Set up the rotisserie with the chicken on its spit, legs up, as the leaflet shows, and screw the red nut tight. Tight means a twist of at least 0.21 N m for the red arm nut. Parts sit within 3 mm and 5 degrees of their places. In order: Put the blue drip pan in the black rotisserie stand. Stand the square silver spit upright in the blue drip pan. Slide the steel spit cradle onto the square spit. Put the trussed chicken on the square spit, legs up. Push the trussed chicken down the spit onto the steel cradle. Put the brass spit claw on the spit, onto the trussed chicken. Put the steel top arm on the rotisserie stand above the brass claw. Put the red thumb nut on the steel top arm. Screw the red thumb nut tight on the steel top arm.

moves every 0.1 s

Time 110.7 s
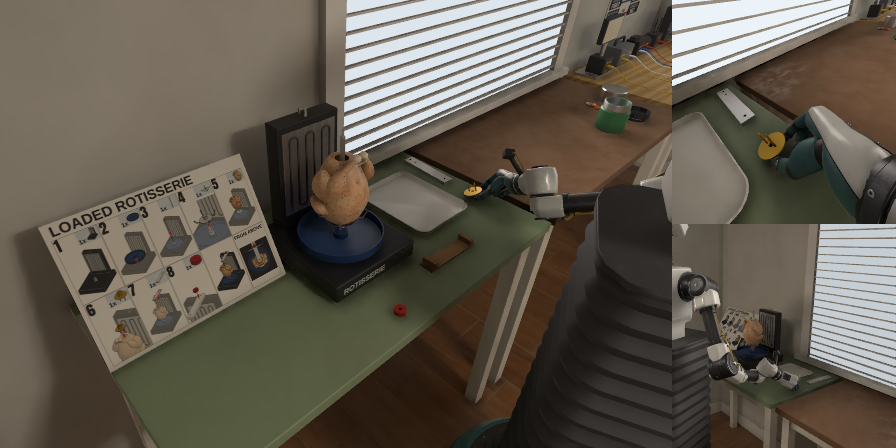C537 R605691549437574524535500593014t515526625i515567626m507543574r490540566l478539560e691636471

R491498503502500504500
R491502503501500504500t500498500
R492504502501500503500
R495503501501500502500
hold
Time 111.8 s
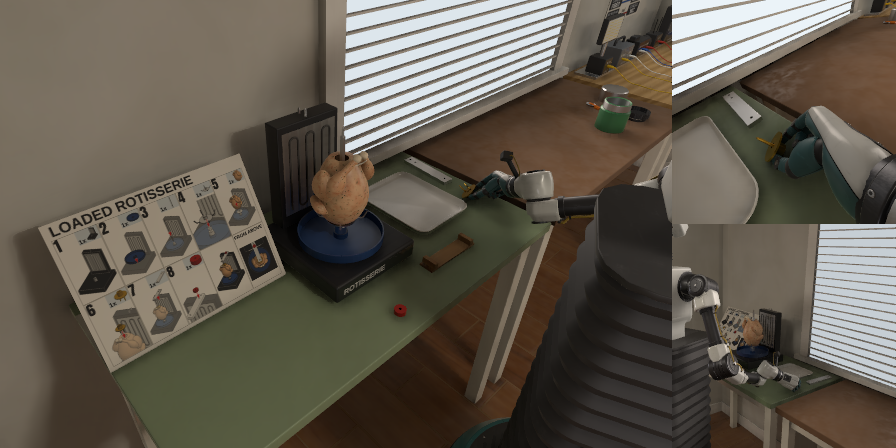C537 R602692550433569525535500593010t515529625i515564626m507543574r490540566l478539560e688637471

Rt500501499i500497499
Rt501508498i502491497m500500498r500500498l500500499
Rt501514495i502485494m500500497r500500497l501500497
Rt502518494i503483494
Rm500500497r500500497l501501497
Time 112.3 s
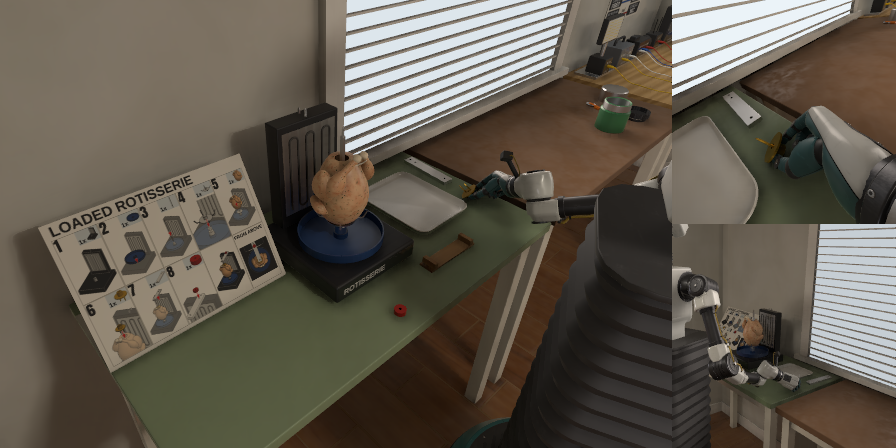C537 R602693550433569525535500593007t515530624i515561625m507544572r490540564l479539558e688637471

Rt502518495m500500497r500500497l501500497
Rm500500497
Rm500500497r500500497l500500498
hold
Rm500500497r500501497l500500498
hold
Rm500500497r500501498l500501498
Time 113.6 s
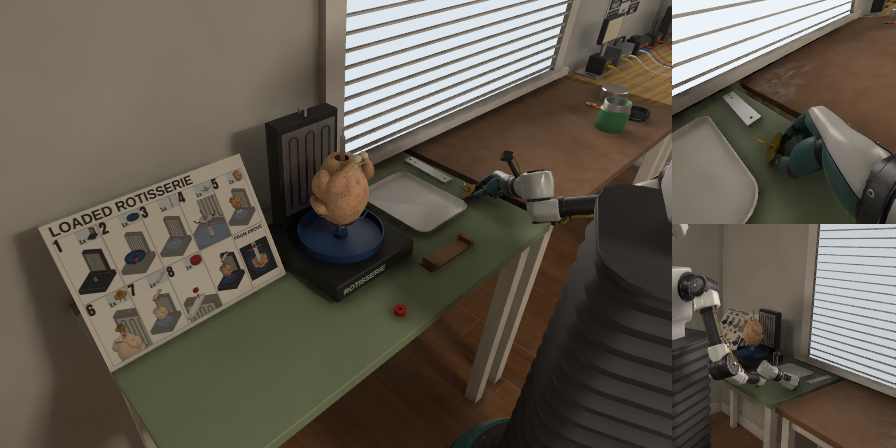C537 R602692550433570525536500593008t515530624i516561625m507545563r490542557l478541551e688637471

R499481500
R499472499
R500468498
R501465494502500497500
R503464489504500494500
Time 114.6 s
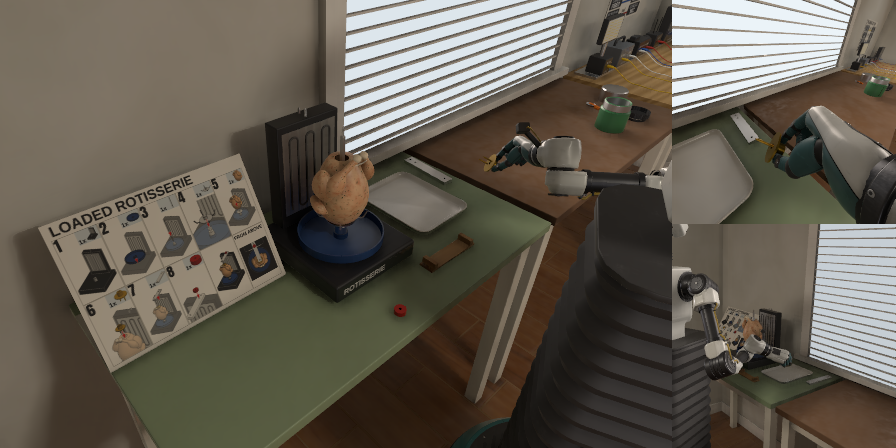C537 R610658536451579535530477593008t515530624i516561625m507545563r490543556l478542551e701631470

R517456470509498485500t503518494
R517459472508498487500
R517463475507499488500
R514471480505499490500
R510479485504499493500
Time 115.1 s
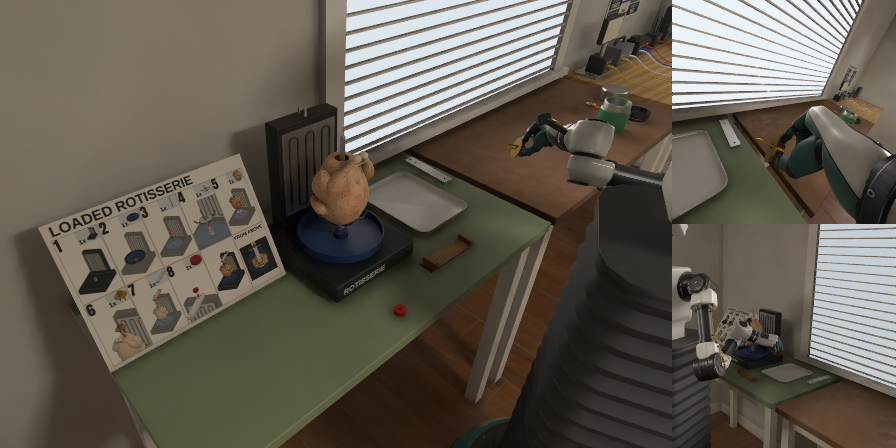C537 R619641524466583544521461590007t515531624i516562625m507545563r490543556l478542551e704632461

R505488491
R501494496501500498500
hold
hold
hold
hold
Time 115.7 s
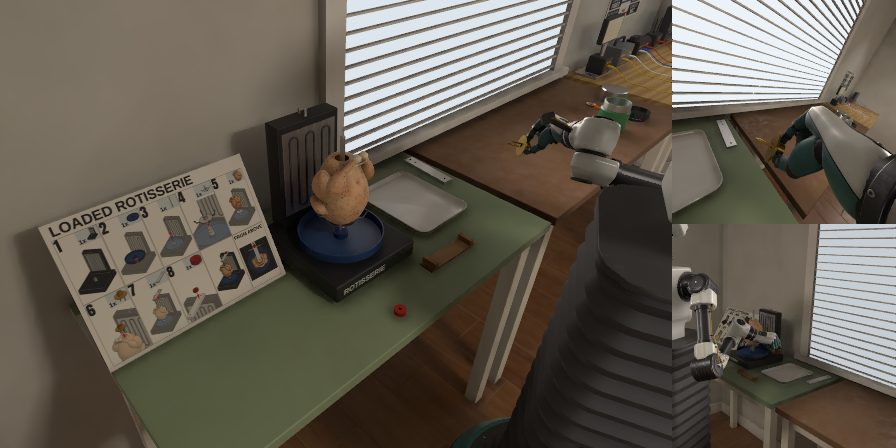C537 R620639523468584545520460589007t515531624i516562625m507545563r490543556l478542551e704633458

hold
R497500498
hold
hold
hold
hold
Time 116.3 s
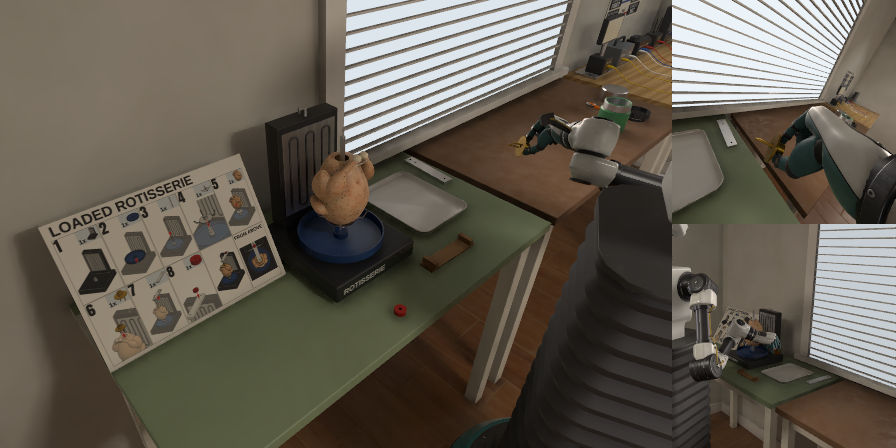C537 R620639522468584545520460589007t515531624i516562625m507545563r490543556l478542551e703634457

B503505502
B508518506
B515533512
B520544516
B523549518
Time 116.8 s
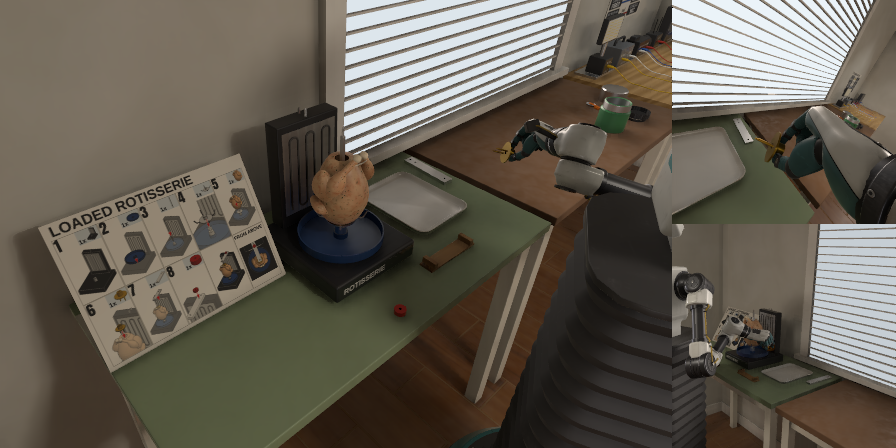C537 R605639512467584544517460590007t515531624i516562625m507545563r490543556l478542551e690635448

B522547517
B518538514
B511524508
B505511504
B507513506
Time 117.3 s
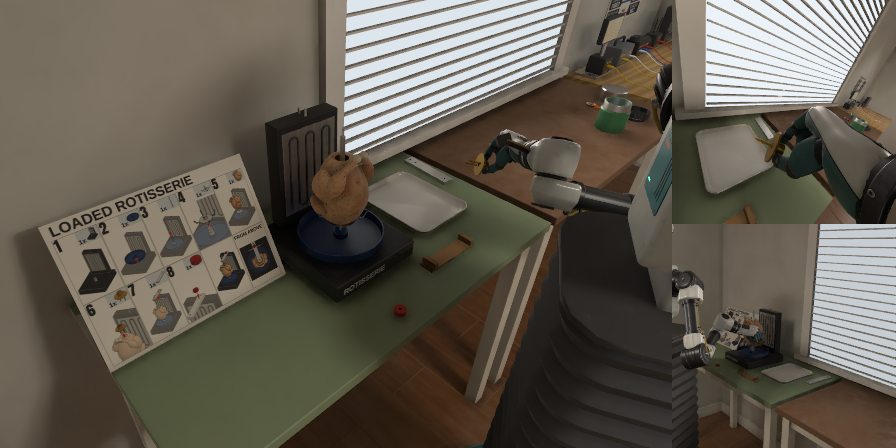C537 R588639499466584543513459590007t516531624i516562625m507545563r490543556l478542551e678633441

B513525512
B520538517
B525546519
B525547519
B522541517
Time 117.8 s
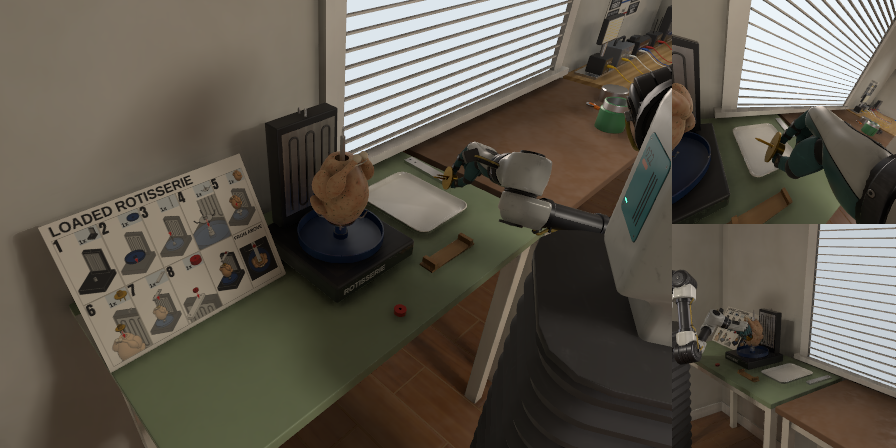C537 R563639480463584541508459591007t516531624i516562625m507545563r490543556l478542551e656636426

B515527512
B507513506
B506510504
B512520508
B522534513
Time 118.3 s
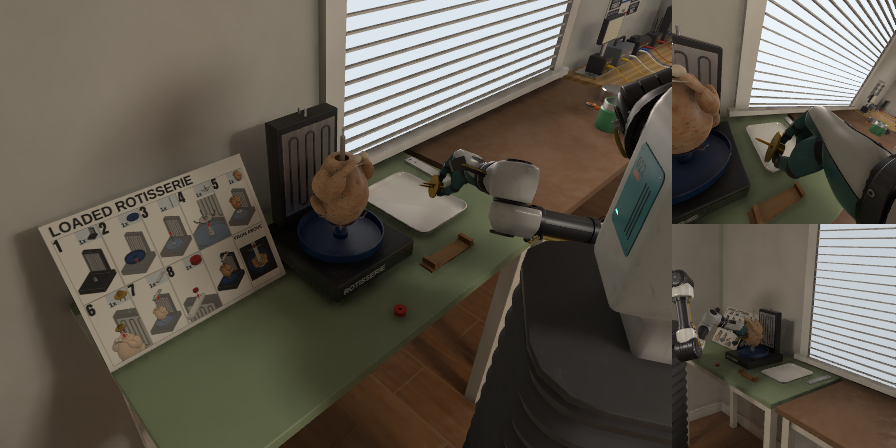C537 R556640475461584538505460592007t516531624i516562625m507545563r490543556l478542551e648633423

B528543517
Rt504518494 B530546517
B526542516
B519531512
B510515506
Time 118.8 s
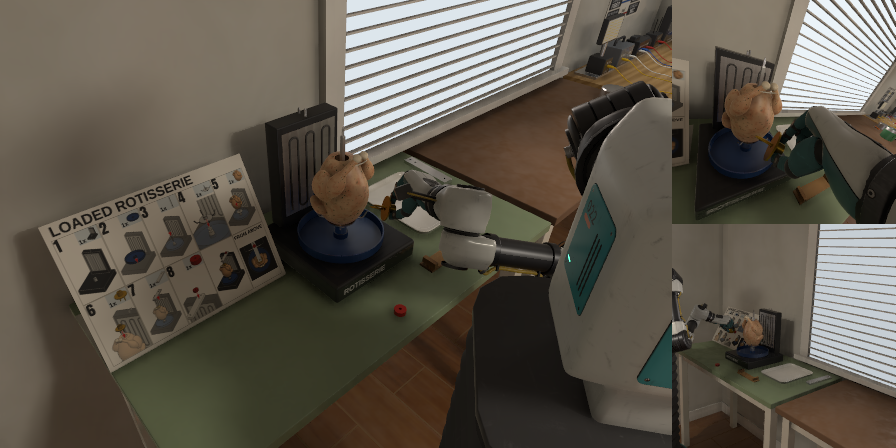C537 R528639452460584538500459591007t517531624i516561625m507545563r490543556l478542551e627633408

hold
hold
Rt501517494
hold
hold
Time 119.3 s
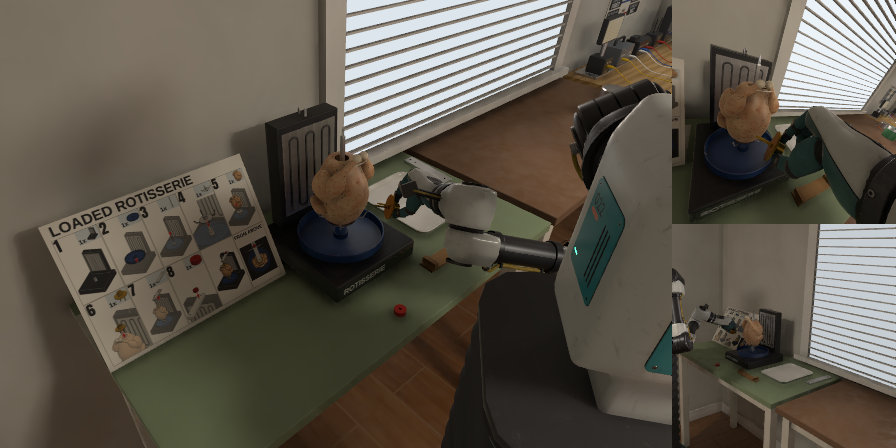C537 R531639454460584537500460592007t517531624i516561625m507545563r490543556l478542551e626634407

hold
hold
hold
hold
hold
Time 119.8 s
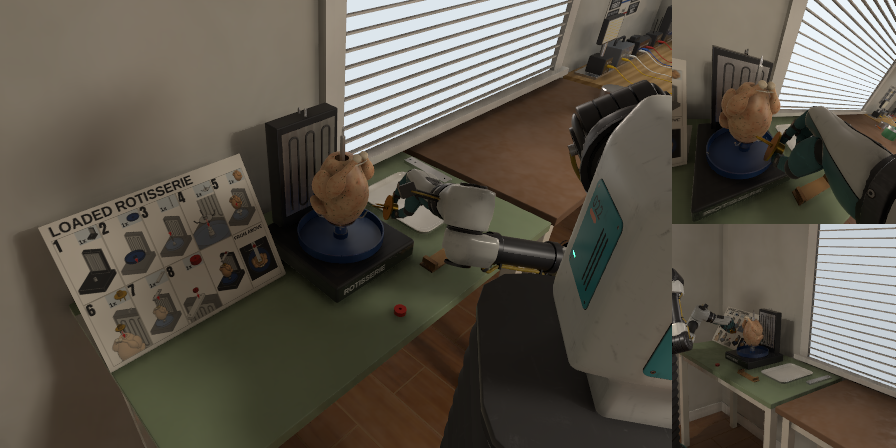C537 R531639454460584537500460592007t517531624i516561625m507545563r490543556l478542551e626633407

R501494500503502498500
R504488503506503495500
R508482506510505491500t500517495
R510478508512507489500
R510476508512509488500
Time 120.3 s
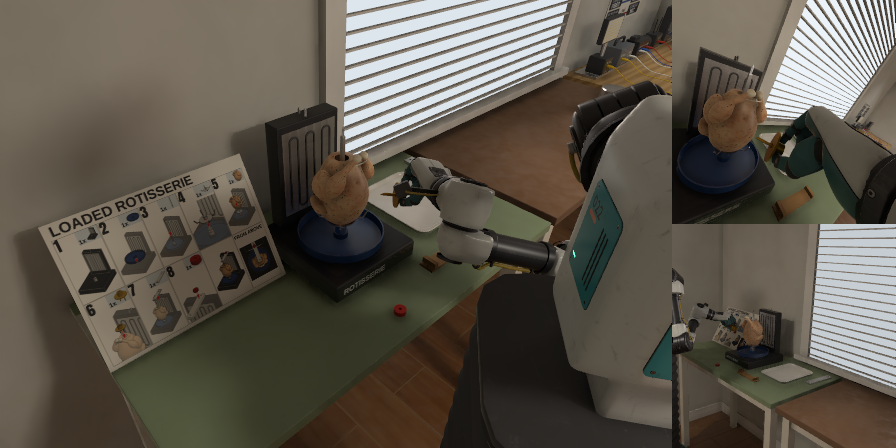C537 R535632458473582551502447585008t516530624i516561625m507545563r490543556l478542551e622635407

R508474507512510488500
R503474506511511487500
R498474506510511486500
R492475505508511484500
R486476505505511483500
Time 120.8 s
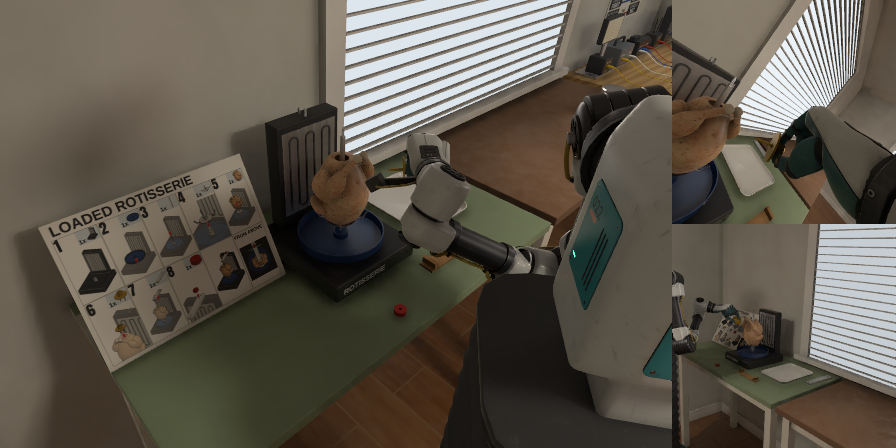C537 R537619462504574567502433574008t516530624i516561625m507545563r490543556l478542551e604643405

R480477505502510483500
R476478505500509483500
R475481505498508482500
R475482505497507481500
R476483505495506481500
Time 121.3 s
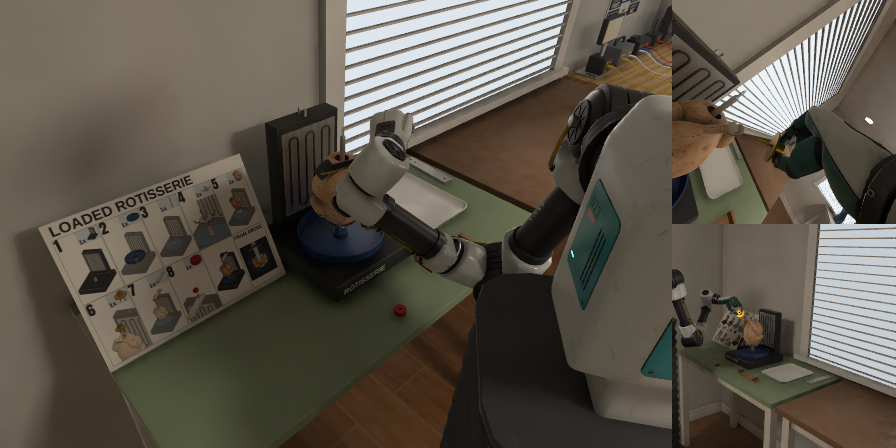C537 R526610465537569562492436576008t516530624i516561625m507545563r490543556l478542551e572643406

R477483506494505482500
R479484506494505482500
R481485506494505482500
R482487507493504482500
R483487508493503482500
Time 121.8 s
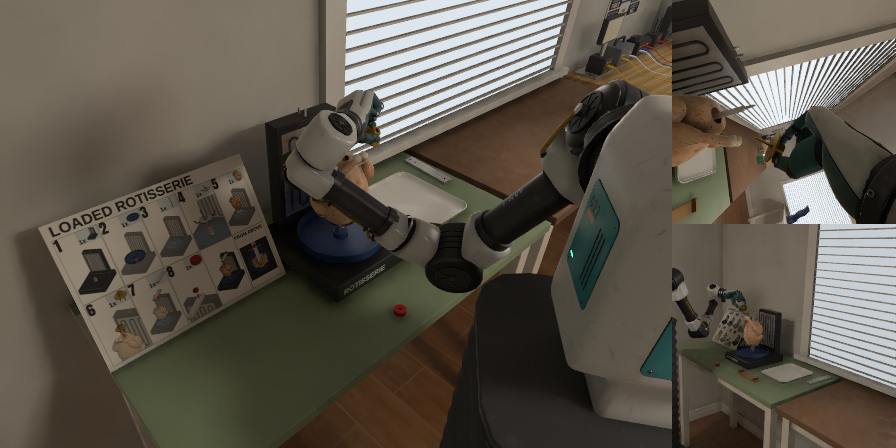C537 R517603468563560550480450584008t516530624i516561625m507545563r490543556l478542551e552635410

R485488508493503482500
R486489509493503482500
R487491510492503482500
R488492511492502482500
R488493511493502482500
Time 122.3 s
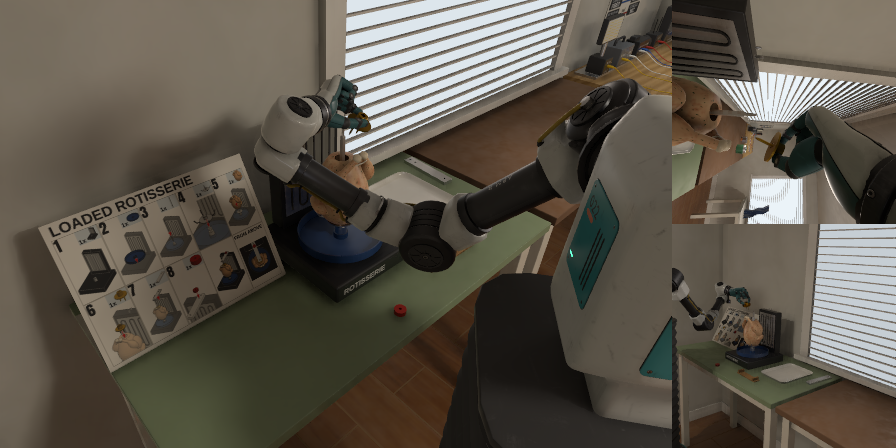C537 R510598473582542540471470591007t516531624i516561625m507545563r490543556l478542551e541627414

R488494513493501482500
R488496514493500482500
R488498515492499482500
R489500515493499483500
R490501514493498484500
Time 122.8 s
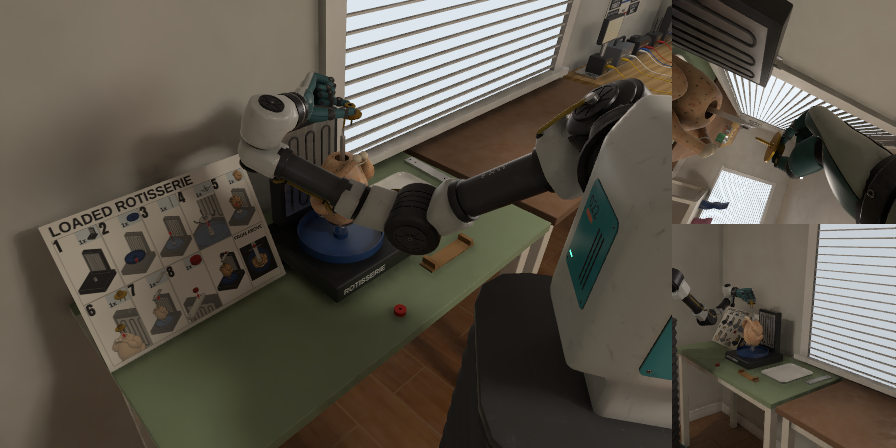C537 R504597481592519535466492594007t516531624i516561625m507545563r490543556l478542551e534620417

R492502511495498488500
R494501507496498492500
R498500503498499496500
R500498500
hold
hold
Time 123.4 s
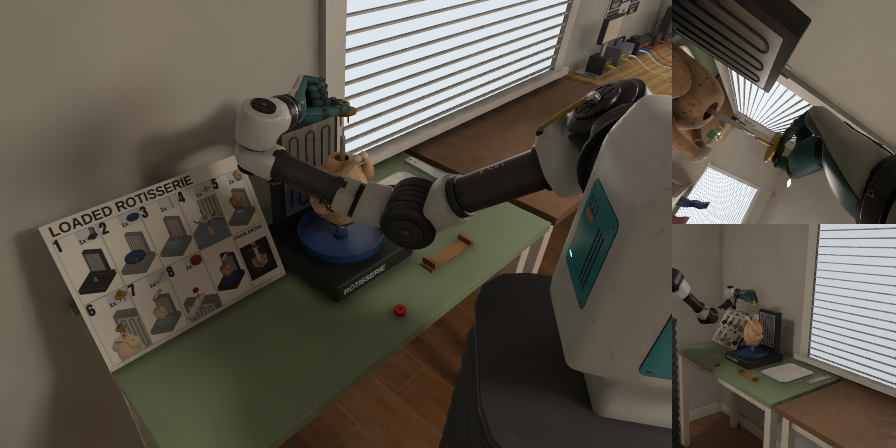C537 R502598484593511536463500593007t516531624i516561625m507545563r490543556l478542551e533618418

hold
hold
R502498498
R503497498
hold
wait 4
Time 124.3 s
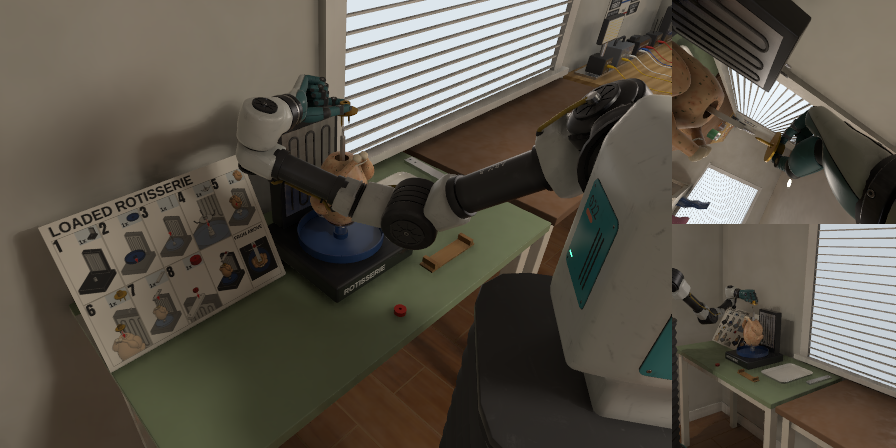C537 R502597484593511536463500593007t516531624i516561625m507545563r490543556l478542551e533618418

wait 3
R500503499501500501500
R499508498502499503500
R499513498
R500514498
R501512499
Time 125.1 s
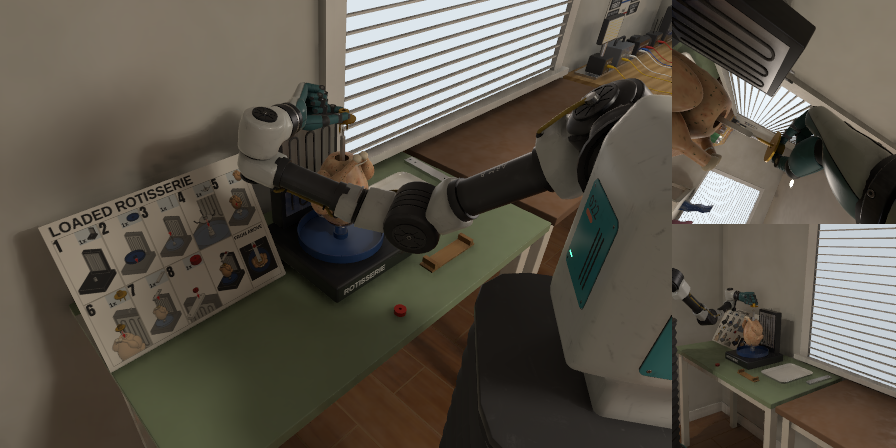C537 R501602484592512537463498593007t516531624i516561625m507545563r490543556l478542551e534620418

R501510499
R501508498
R501506498
R501502498
hold
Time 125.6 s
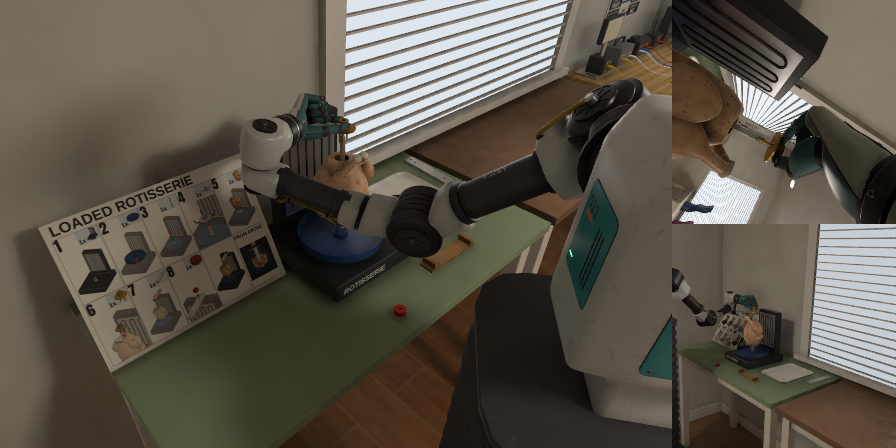C537 R502607484592512537463498593007t516531624i516561625m507545563r490543556l478542551e535621417

hold
R501502499
R501505499
R501507499
R501507498
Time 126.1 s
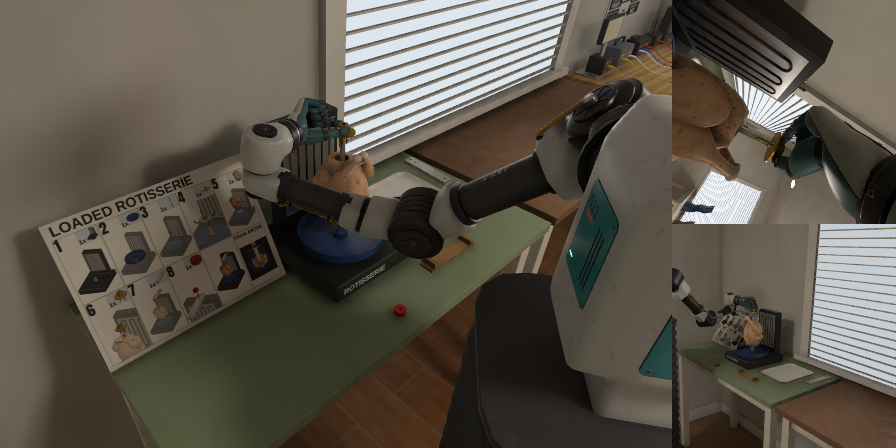C537 R502610485592512537463498593007t516531624i516561625m507545563r490543556l478542551e536622417

R501507498
R501506498
hold
hold
R501498499
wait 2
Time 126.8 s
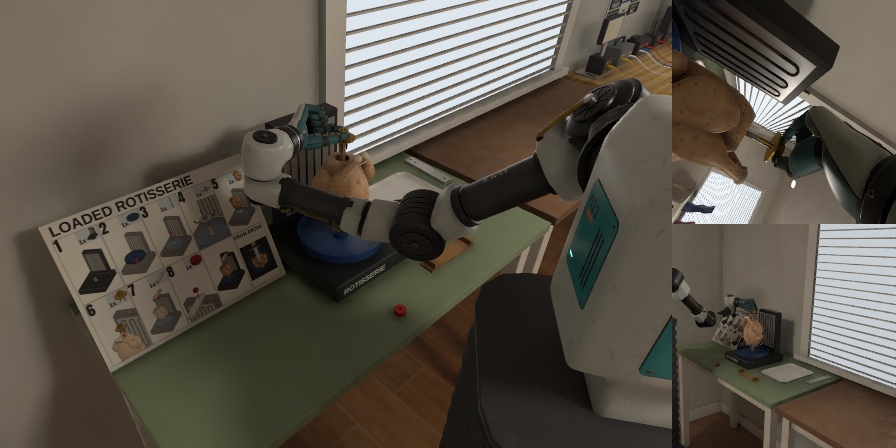C537 R502613484592512537463498593007t516531624i516561625m507545563r490543556l478542551e536623416

R501504499
R501510499
R501515499
R501514499
R501514499
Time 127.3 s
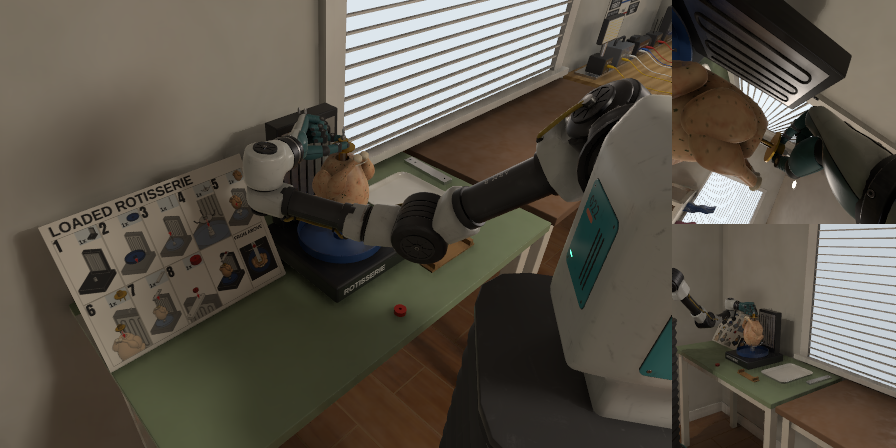C537 R502619485592512537463498593007t516531624i516561625m507545563r490543556l478542551e537624415

R501512499
R501510499
R501508499
hold
R501500498
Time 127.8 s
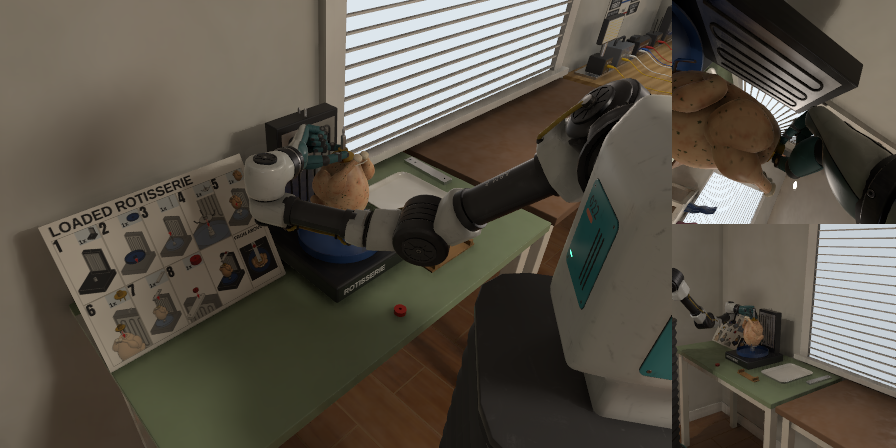C537 R502624485592512537463498593007t516531624i516561625m507545563r490543556l478542551e538625415

hold
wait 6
Rt501510497i501491497
R501497499t500501500i500499500
Rt500498500i500502500
Rt500496500i500504500
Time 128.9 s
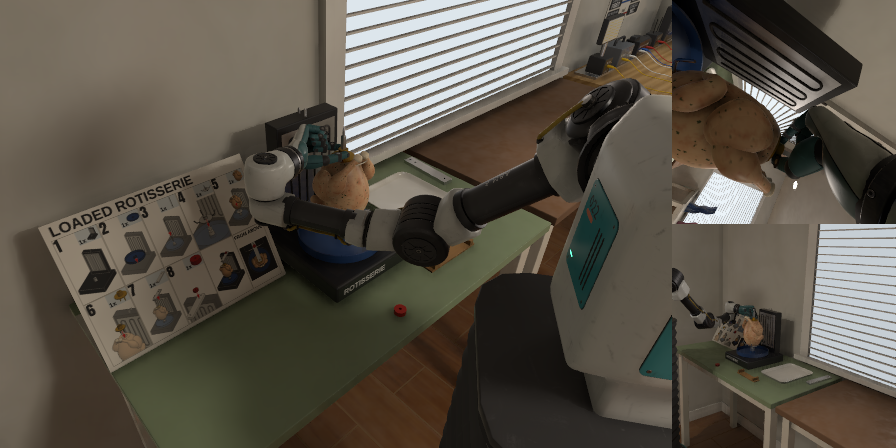C537 R502624485592512537463498593010t516529625i516563626m507545563r490543556l478542551e538625415

Rt500496500i500504500
hold
Ri500502500m500499502r500499502l500499501
Rt499499500m500499505r500498503l500498504
Rt499500500i499501500m500498507r500497504l501497504
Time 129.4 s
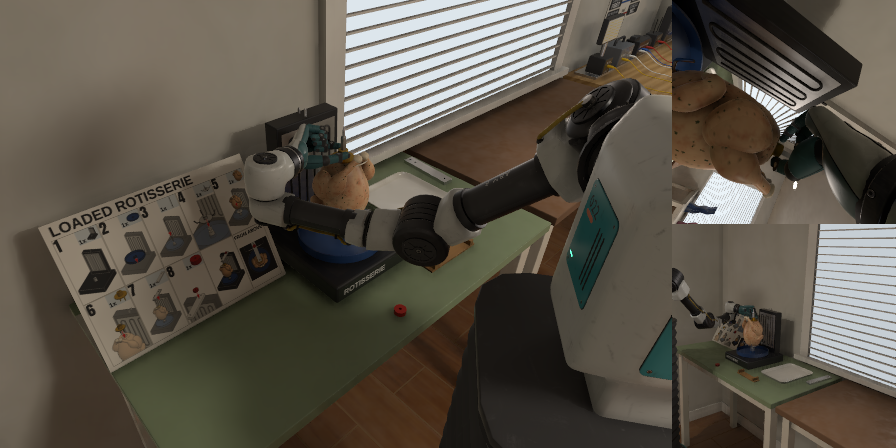C537 R502624485592512537463498593015t516525624i516567625m507544566r490542558l478541553e538625415

Ri499501500m500499507r500499506l501499504
R501497498m499500506r500499504
Rm499501504l500500502
R496496497m500500502r500500502l500500502
R487494493m500501502r500500502
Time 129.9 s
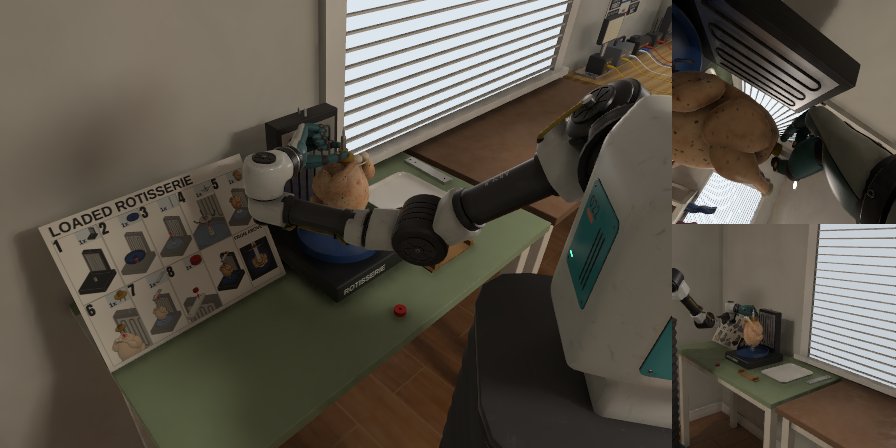C537 R500623484592512537463498593015t515525625i515568626m506543573r490540563l478540557e537624415

R479488490r500500502l501500502
R476479489r500500502
R479469496498500502500
R488463511493499504500l500500501
R500465524488499505500
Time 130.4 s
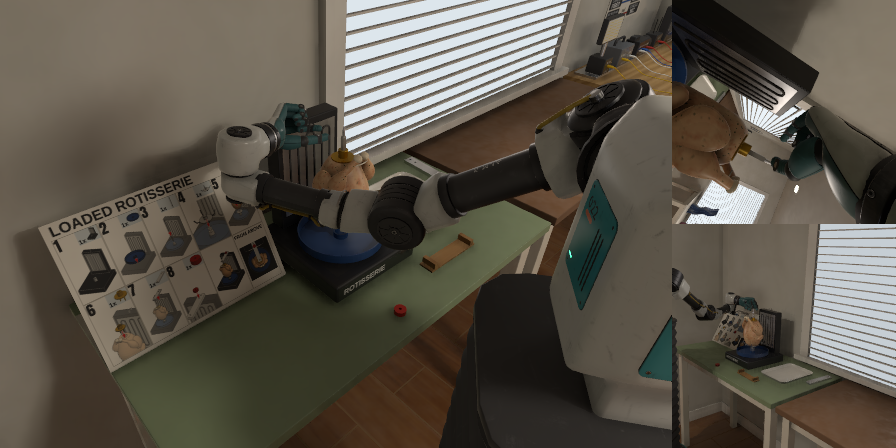C537 R491611485591517537462502593016t515525625i515568626m506544574r490540566l479539559e527615414

R509473532484499505500
R512481531482498505500
R511483527481496506500
R508481523482495507500
R506479523485494508500
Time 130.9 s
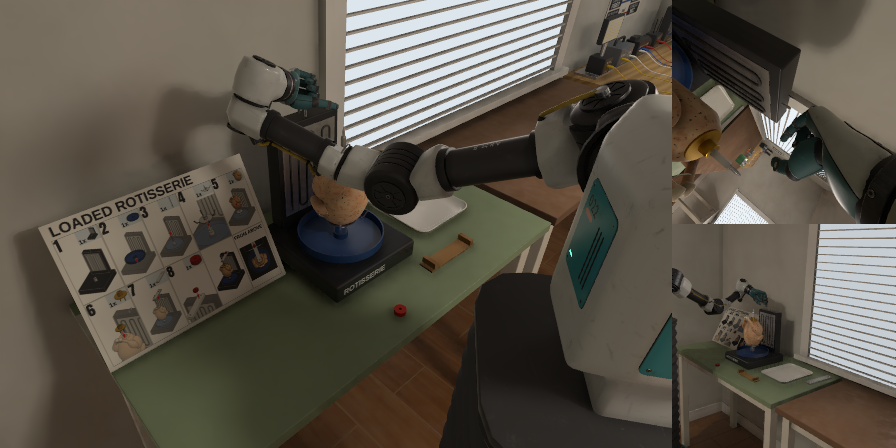C537 R495602499587537533456527586016t515525625i515568626m506544574r490540566l478539559e526605425

R507481523488494507500
R507486521491495505500
R507491515495497503500
R504495507498499502500
hold
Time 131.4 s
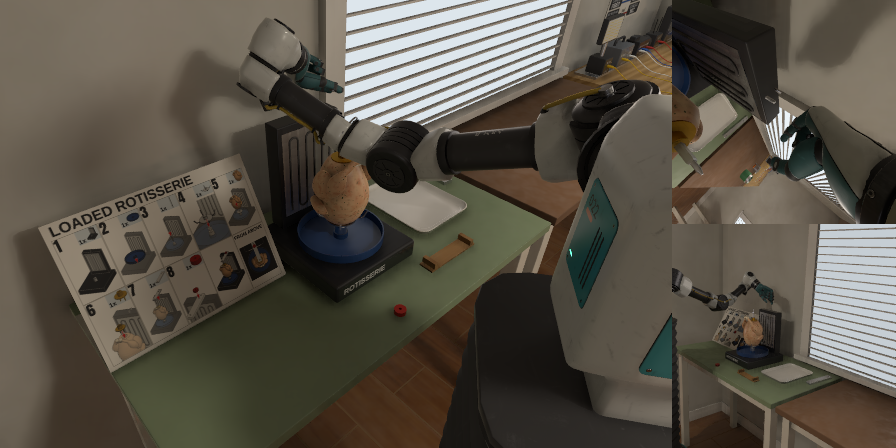C537 R497598508582547533449533580016t515525625i515568626m506544574r490540566l478539559e527599432

hold
hold
hold
B499499501
B497497502
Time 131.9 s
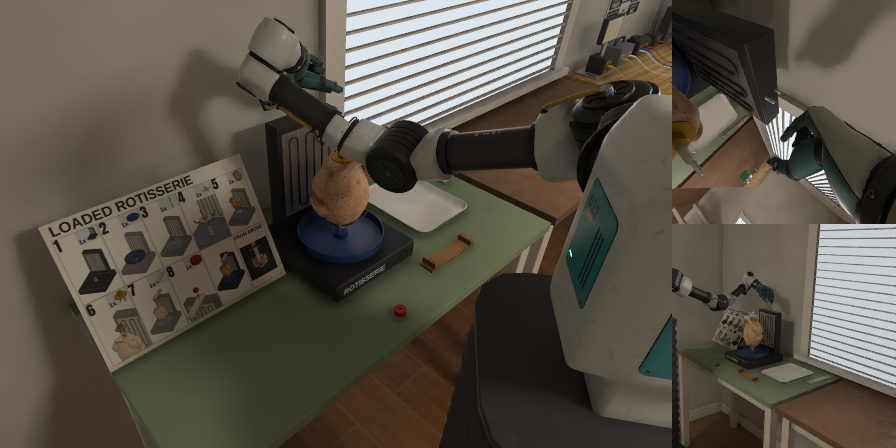C537 R497598508582547533449533580016t515525625i515568626m506544574r490540566l478539559e527599432

B494494503
B491492505
B489489506
B486487508
B484484509
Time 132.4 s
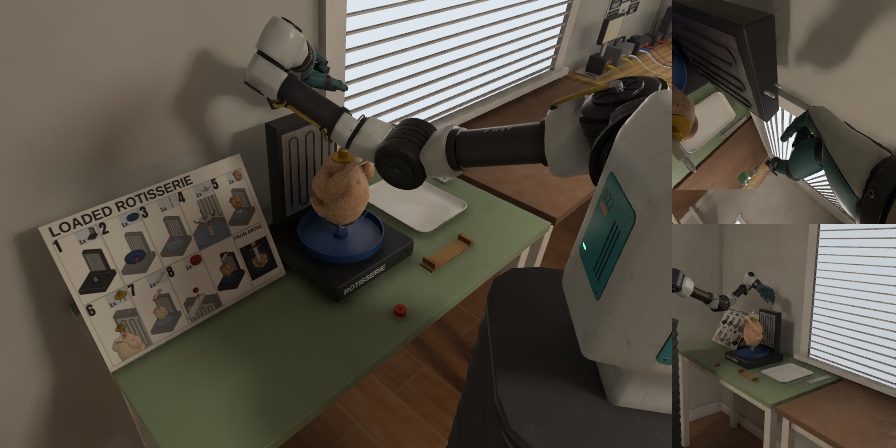C537 R500598510581547535448533579016t515525625i515568626m506544574r490540566l478539559e531599435

B481482511
B479479512
B477478513
B475476514
B473474515
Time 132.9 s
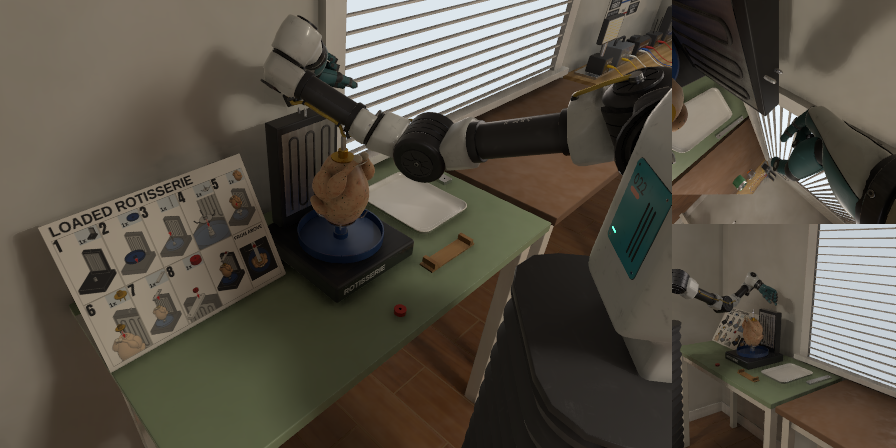C537 R505598515580547539444533576016t515525625i515568626m506544574r490540566l478539559e540599441

B471471517
B470469518
B468468518
B467468518
B466467520
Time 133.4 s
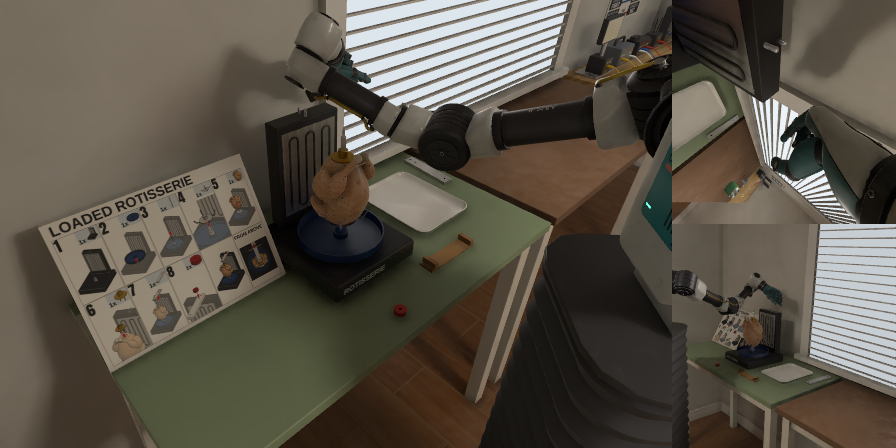C537 R513598523577547543439533573016t515525625i515568626m506544574r490540566l478539559e552599451

B465465521
B464464520
B463463521
B463464521
B463464521
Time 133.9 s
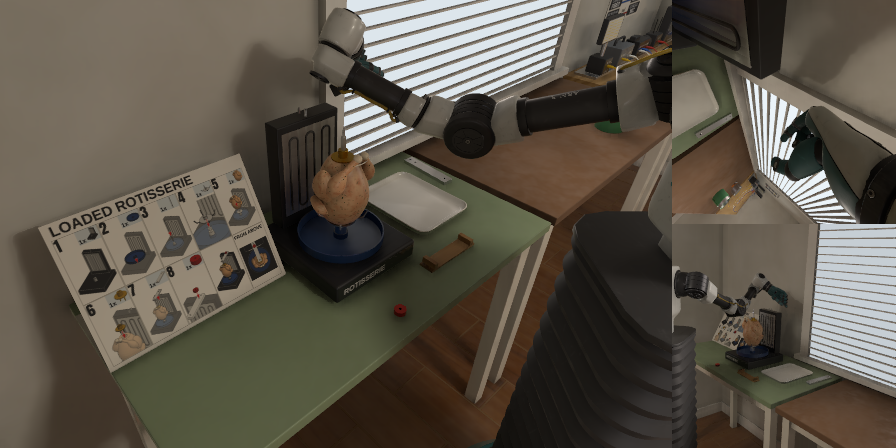C537 R521598532574547549434533568016t515525625i515568626m506544574r490540566l478539559e565599463

B463463521
B464463521
B463463521
B464465521
B465465521
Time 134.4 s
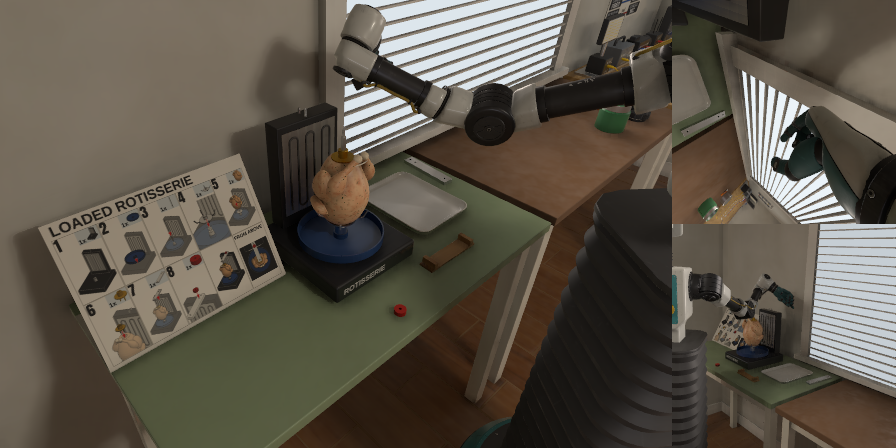C537 R529598542570547555429533563016t515525625i515568626m506544574r490540566l478539559e577599477

B466466520
B467467518
B469469518
B470470518
B471472517
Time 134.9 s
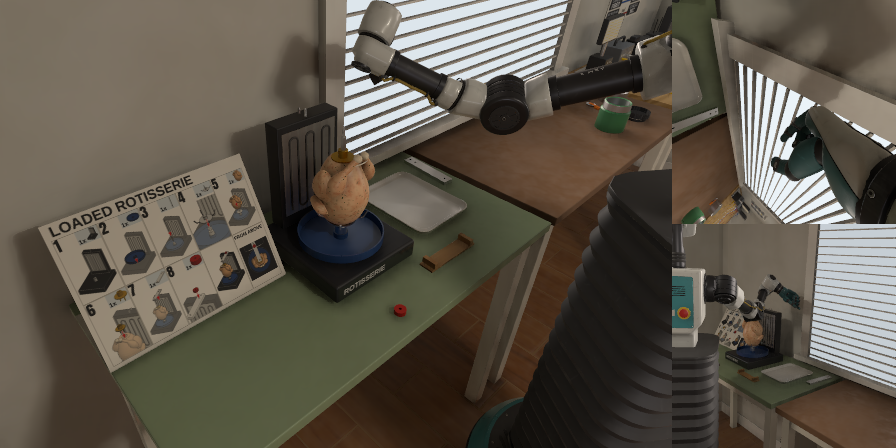C537 R534598551566547559425533558016t515525625i515568626m506544574r490540566l478539559e587599489

B473473515
B475475514
B476477513
B479480512
B481482511
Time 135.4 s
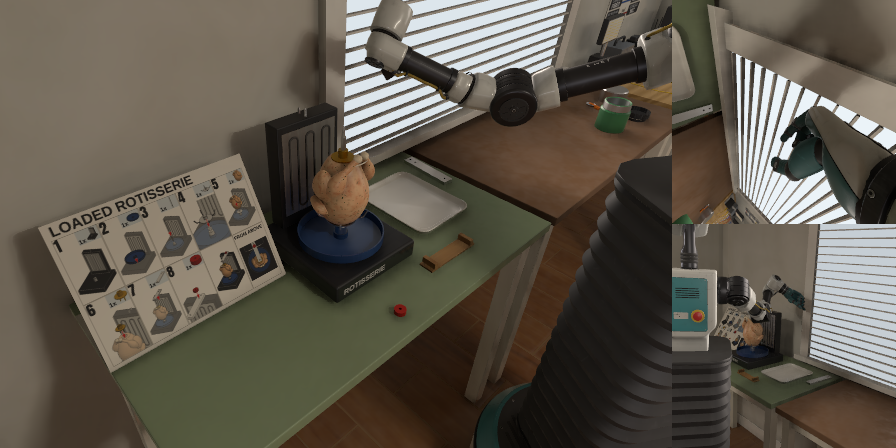C537 R539598558563547562423533554016t515525625i515568626m506544574r490540566l478539559e595599499

B484484510
B486487508
B489489506
B491491505
B494494504
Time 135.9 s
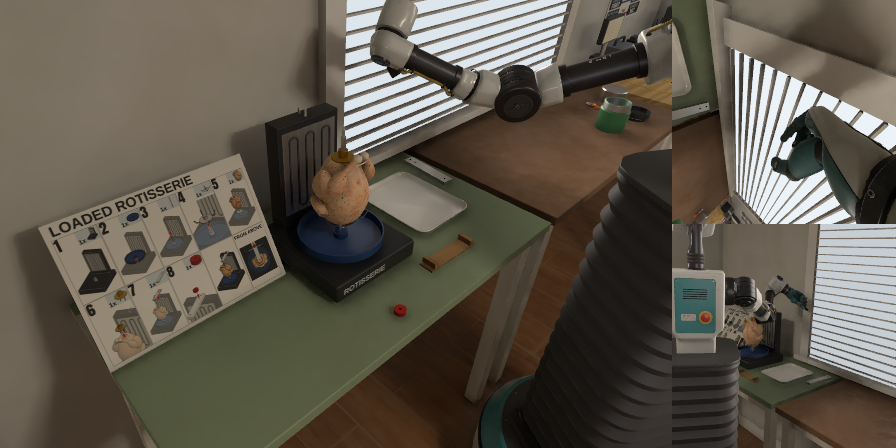C537 R540598562561547564421533552016t515525625i515568626m506544574r490540566l478539559e598599505

B496497502
hold
hold
hold
hold
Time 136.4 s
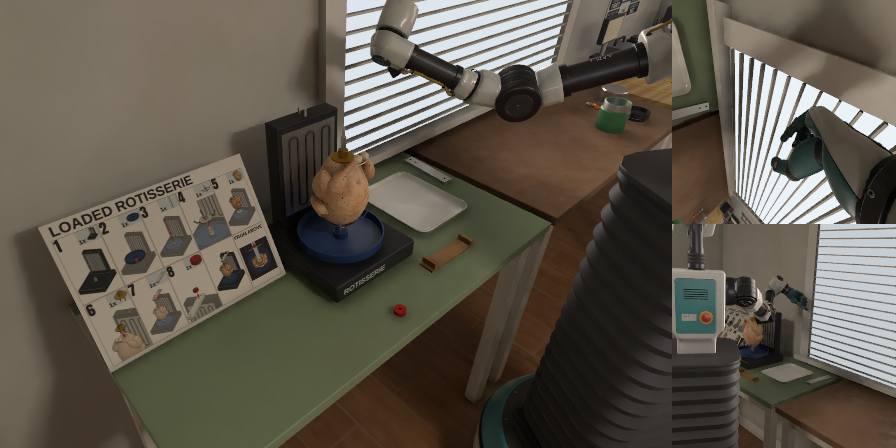C537 R541598562561546564421533552016t515525625i515568626m506544574r490540566l478539559e599599506

hold
hold
hold
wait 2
Rt500499500i500501500
Rt500492502i501510502m500501507
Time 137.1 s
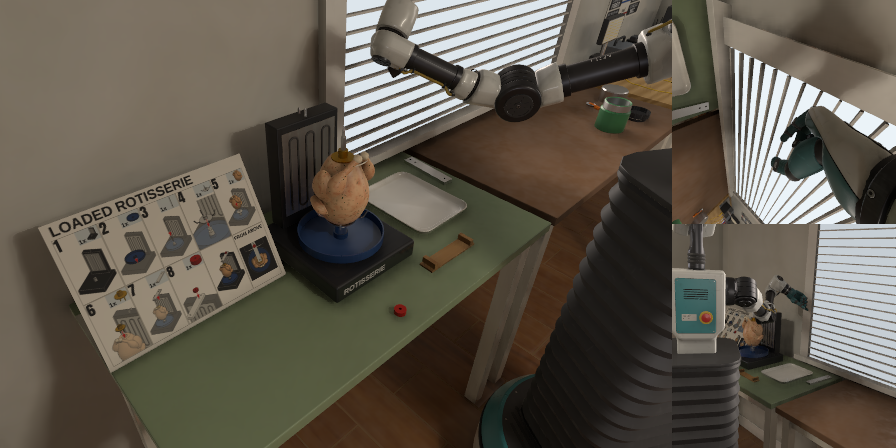C537 R541598562561547564421533552016t515525625i515569626m506544574r490540566l478539559e599599506

Rt500479502i501522502m499508530
Rt500469500i504530500m498535547
Rt500471497i506524498m498554542
Rt500481496i505516496m501549521
Ri505508498m502529504
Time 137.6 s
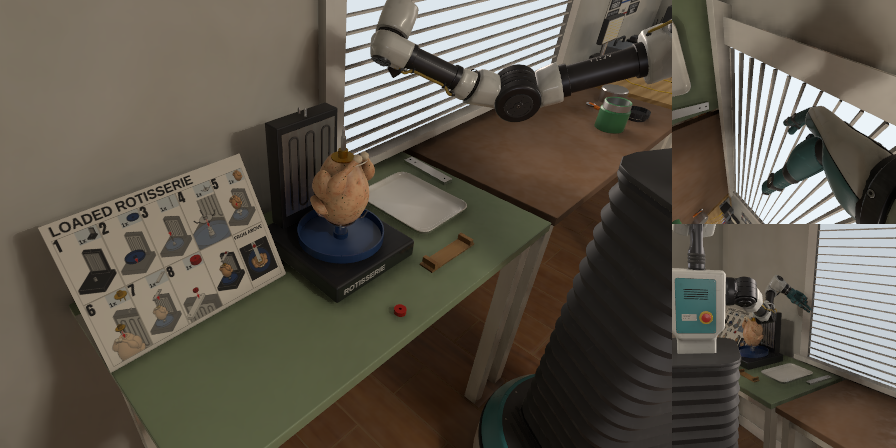C537 R541598562561547564421533552094t515490624i521602626m505596626r490540566l478539559e599599506

Rm502515500
Rm501508500
hold
hold
R501507504498498498500t500517502i500488501m500489500
R501518508495495496500m500488500
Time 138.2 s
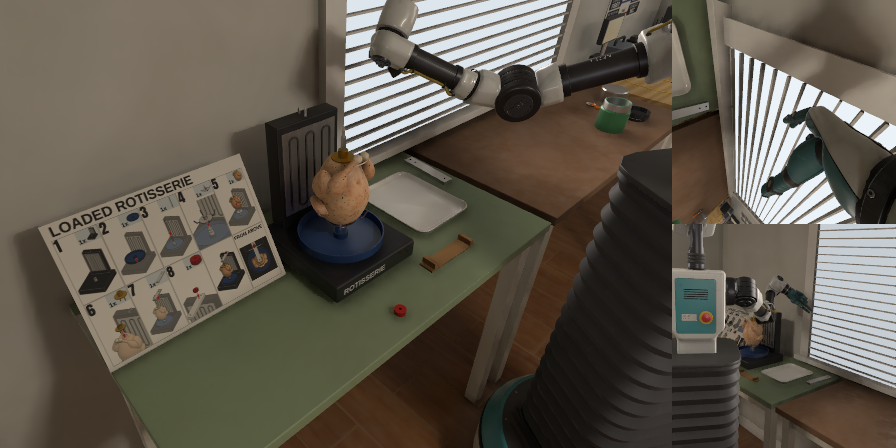C537 R540599562561547564421534551096t515491624i524603625m506604626r490540566l478539559e599599506

R501532514492491494500t500515501i500488500m500489500
R501540517490489494500t500510500i500490500m500489500
R503546519489488493500t500504500i500489500m500488500
R505547518488487493500t500506500i500495500
R507548517487487494500i500496500
